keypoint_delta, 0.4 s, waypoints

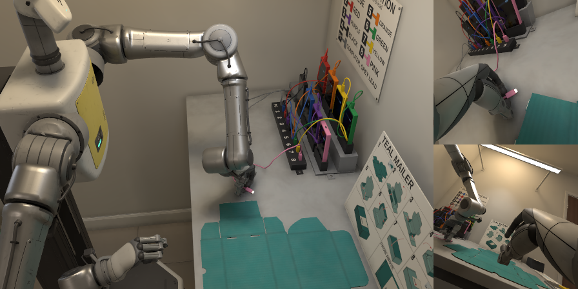R -178 925 662, 82 44 38, 47 -88 2, 9, tips 17 33 122, 18 68 124, 7 47 81, -11 44 71. L 53 1023 962, 5 100 -3, -59 0 -81, 7, tips 17 -34 122, 19 -67 122, 7 -47 80, -11 -43 71. Base. Camera 1025, -3 65 76, 100 4 0

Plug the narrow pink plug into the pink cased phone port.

R501500500500501500500501500t500500500i500500500m500500500r500500500 L500510501502499504494500494t501487497i502512496m500500496r500500497 B500500500
